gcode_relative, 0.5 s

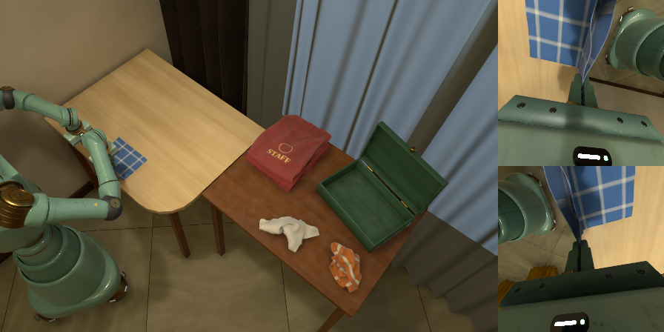R 425 -91 135, 7 1 -100, 100 0 7, 3. L 423 80 133, 7 0 -100, -100 0 -7, 3. Base. Camera 98 -1140 1615, 41 34 -84, 66 -75 2

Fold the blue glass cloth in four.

T1 G91 G1 X0.9 Y0.1 Z-1.3
T2 G91 G1 X0.5 Y0.3 Z-1.2
